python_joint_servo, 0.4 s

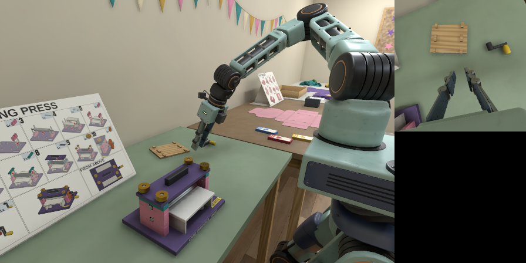R joints 64 63 69 130 74 -50 -102, 495 -49 871, 38 -2 -92, -7 -100 0, 29. Torso joints 385. Base. Camera 43 638 1203, 53 -79 -33, -83 -56 3
arm.servo_j([1.115, 1.103, 1.208, 2.268, 1.286, -0.870, -1.780])
arm.gripper.move(0.029)
torso.move(0.385)
base.move(0.000, 0.000, 0.000)

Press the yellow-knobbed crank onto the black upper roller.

arm.servo_j([1.072, 1.100, 1.220, 2.147, 1.452, -0.986, -1.641])
